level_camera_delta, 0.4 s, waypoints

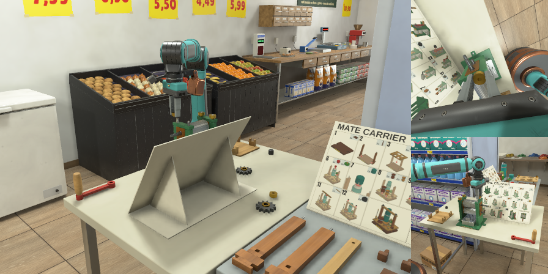R -116 339 1323, 0 100 -1, -56 0 83, 25. Base. Camera 1401, 0 31 95, 100 0 0

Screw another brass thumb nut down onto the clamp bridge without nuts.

R506500515500480500475 B500500500
